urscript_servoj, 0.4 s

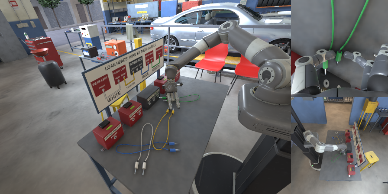R joints 58 72 55 99 -85 61 -119, 585 -147 4, 0 9 -100, -63 77 7, 22, tips 0 -24 157, 30 123 159, 0 22 160, -30 123 159. Torso joints 866. Base. Camera 286 685 679, 44 -69 -58, -87 -49 -8
servoj([1.0133, 1.2583, 0.9670, 1.7253, -1.4868, 1.0696, -2.0734])
rq_move(218)
set_thumb([0.000, -0.024, 0.157])
set_index([0.030, 0.123, 0.159])
set_middle([0.000, 0.022, 0.160])
set_ring([-0.030, 0.123, 0.159])
set_torso([0.866])
set_base([0.000, 0.000, 0.0000])

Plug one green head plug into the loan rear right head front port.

servoj([1.0124, 1.2620, 0.9670, 1.7213, -1.4805, 1.0735, -2.0844])
rq_move(232)
set_thumb([0.000, -0.020, 0.158])
set_index([0.030, 0.126, 0.156])
set_middle([0.000, 0.017, 0.160])
set_ring([-0.030, 0.126, 0.156])
set_base([0.000, 0.000, -0.0002])
